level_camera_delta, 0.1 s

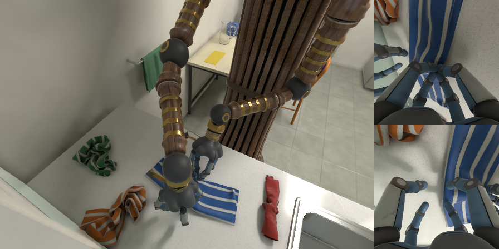R -26 737 250, 0 100 0, 96 0 26, 70, tips 0 -45 179, 45 0 179, 0 45 179, -45 0 179. L 49 757 381, -29 81 -51, -33 41 85, 4, tips 0 12 179, 13 4 176, 0 -12 179, -11 -2 179. Camera 1701, 0 75 67, 100 0 0

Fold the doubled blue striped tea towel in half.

R503516505500500500499t500500500i500500500m500500500r500500500 L500500500500500500496t500484490i483497490m501522486r524503484
